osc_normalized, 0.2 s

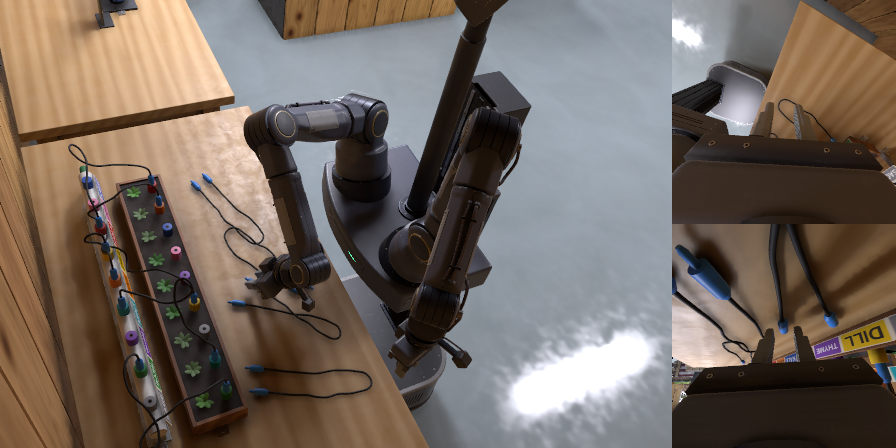R 425 37 28, 34 -55 -76, 85 52 0, 28. L 250 430 182, 0 0 -100, 94 33 0, 28. Base. Camera 767 863 1326, -35 -54 -76, -90 41 13

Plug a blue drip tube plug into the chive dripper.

[0.001, 0.001, -0.055, 0.000, 0.000, 0.000, 0.50, 0.000, 0.000, 0.000, 0.000, 0.000, 0.000, 0.48, 0.000, 0.000, 0.000]
